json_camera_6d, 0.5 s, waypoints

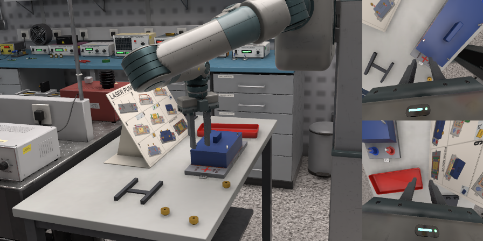R 60 -56 1907, 6 95 29, -86 -10 50, 42. L 64 77 1526, 6 95 30, 92 -17 36, 42. Base. Camera 633, -5 -95 -29
{"right": {"position": [0.060, -0.056, 1.907], "rotation": [-0.507, 0.280, -0.815, -0.860, -0.100, 0.500], "gripper": 0.042}, "left": {"position": [0.064, 0.077, 1.526], "rotation": [-0.394, -0.253, 0.884, 0.917, -0.170, 0.360], "gripper": 0.042}, "base": [0.000, 0.000, 0.000]}

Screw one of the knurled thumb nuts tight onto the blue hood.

{"right": {"position": [0.060, -0.056, 1.907], "rotation": [-0.507, 0.281, -0.815, -0.860, -0.100, 0.500], "gripper": 0.042}, "left": {"position": [0.014, 0.143, 1.473], "rotation": [-0.823, -0.122, 0.555, 0.566, -0.269, 0.779], "gripper": 0.042}, "base": [0.000, 0.000, 0.000]}
